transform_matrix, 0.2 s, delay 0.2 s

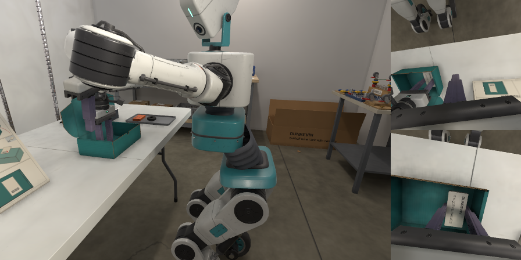R 518 60 770, 0 0 -100, 0 100 0, 54. L 430 254 925, 17 -14 -98, 0 99 -14, 0. Base. Camera -34 842 1157, 19 -92 -33, -98 -21 2
right matrix: -1.000 -0.001 -0.001 0.518 -0.001 1.000 -0.001 0.060 0.001 -0.001 -1.000 0.770; gripper: 0.054
left matrix: -0.986 -0.001 0.169 0.430 -0.025 0.990 -0.138 0.254 -0.167 -0.141 -0.976 0.925; gripper: 0.000
base: 0.000 0.000 0.000

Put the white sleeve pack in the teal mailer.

right matrix: -1.000 0.005 -0.001 0.519 0.005 1.000 0.000 0.060 0.001 0.000 -1.000 0.755; gripper: 0.069
left matrix: -0.986 -0.001 0.169 0.430 -0.025 0.990 -0.138 0.254 -0.167 -0.140 -0.976 0.925
